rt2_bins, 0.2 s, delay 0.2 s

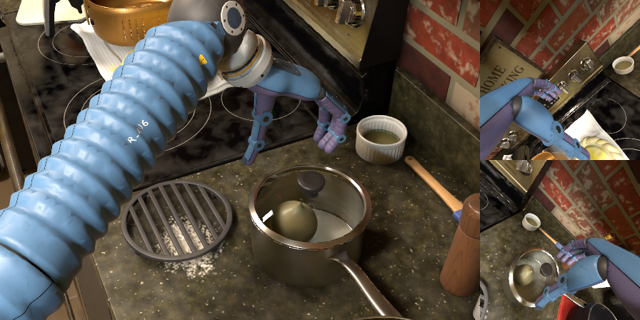R 778 -442 1126, 1 -3 -100, 100 -8 1, 90, tips 15 -10 143, 23 95 143, 6 95 142, -11 96 138. L 876 -16 1242, 0 0 -100, -100 0 0, 116, tips 15 27 139, 23 -111 142, 6 -111 142, -10 -112 137. Camera 453 -1045 1688, 30 70 -65, 91 -41 -2

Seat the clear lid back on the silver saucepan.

0 102 134 138 128 128 128 14 128 128 128 128 128 128 128 128 128 128 128 128 128 128 128 128 128 128 0 128 128 128 128 128 128 128 128 128 128 128 128
